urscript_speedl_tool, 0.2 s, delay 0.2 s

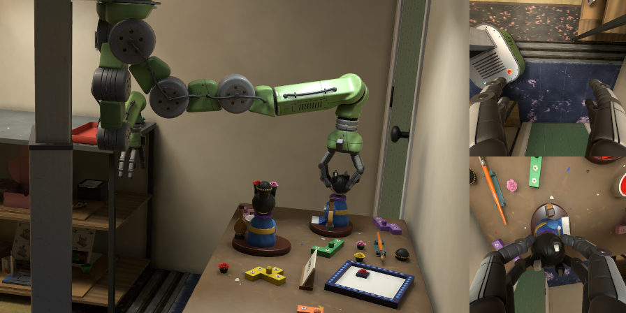R 313 450 1626, -2 100 0, -95 -2 32, 38, tips 19 -26 146, 18 28 146, -18 28 146, -18 -27 146. L -350 611 2228, 0 100 0, 16 0 99, 126, tips 18 74 147, 18 -74 147, -18 -74 147, -18 74 147. Base. Camera 1385, 1 23 97, 100 -6 0

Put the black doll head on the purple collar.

speedl(in_tool([0.000, 0.000, 0.008, 0.00, 0.00, 0.00]), a=5) # right
rq_move(207) # right
set_thumb([0.000, 0.000, 0.000]) # right
set_index([0.000, 0.000, 0.000]) # right
set_middle([0.000, 0.000, 0.000]) # right
set_ring([0.000, 0.000, 0.000]) # right
speedl(in_tool([0.000, 0.000, 0.000, 0.00, 0.00, 0.00]), a=5) # left
rq_move(0) # left
set_thumb([0.000, 0.000, 0.000]) # left
set_index([0.000, 0.000, 0.000]) # left
set_middle([0.000, 0.000, 0.000]) # left
set_ring([0.000, 0.000, 0.000]) # left
set_base([0.000, 0.000, 0.00])
